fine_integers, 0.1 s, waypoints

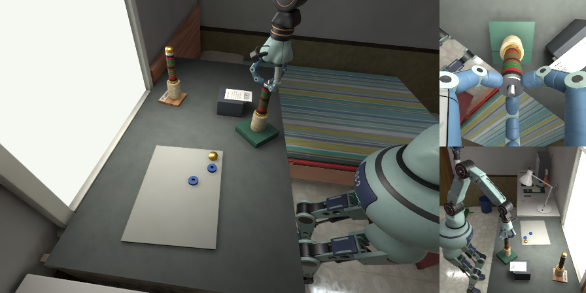R 415 -166 218, 0 0 -100, 34 -94 0, 26, tips 0 -22 132, 18 9 132, -18 10 132. Base. Camera 445 460 573, 12 -66 -74, -97 -24 5
41494,-16628,21798,30903,5410,55,2550,0,-2229,13156,1773,902,13154,-1769,950,13151,0,0,0

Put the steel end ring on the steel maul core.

41487,-16603,21702,30884,5411,108,9662,0,-6767,14940,5769,3292,15003,-5784,3247,15021,-61,-74,-1
